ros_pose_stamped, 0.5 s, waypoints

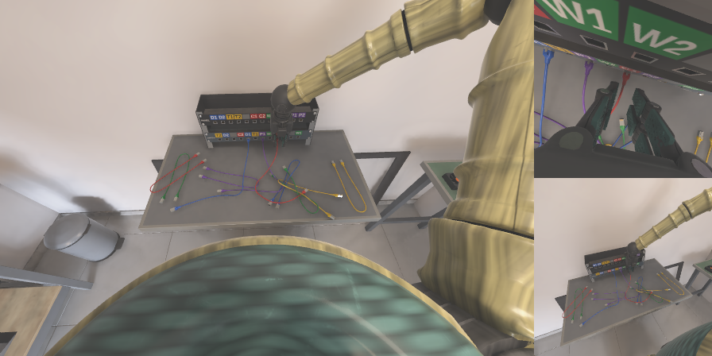R 738 -85 108, 23 0 -97, -1 -100 -1, 26. Base. Head -3 54. Camera 124 -3 674, 59 -3 -81, -5 -100 0
pose: {position: {x: 0.7375, y: -0.0852, z: 0.1077}, orientation: {x: -0.993, y: 0.007, z: -0.117, w: 0.002}}
gripper: {position: 0.0261}
base: {forward: 0.0000, left: 0.0000, turn_left: 0.000}
head: {pan: -0.049, tilt: 0.940}

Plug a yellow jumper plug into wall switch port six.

pose: {position: {x: 0.6892, y: -0.2123, z: 0.1064}, orientation: {x: -0.997, y: -0.023, z: -0.078, w: 0.004}}
gripper: {position: 0.0266}
base: {forward: 0.0001, left: 0.0000, turn_left: 0.000}
